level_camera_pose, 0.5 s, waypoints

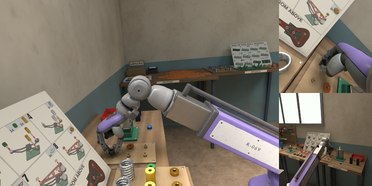R -123 325 518, 0 100 0, -100 0 6, 15, tips 14 32 122, 23 62 123, 6 61 123, -8 28 64, -17 31 56. Base. Camera 1181, -2 26 97, 100 9 0
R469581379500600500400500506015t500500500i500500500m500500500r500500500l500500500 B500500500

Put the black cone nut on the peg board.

R469584379500600500400500506000t501512496i499493498m500495498r500500499l500500501
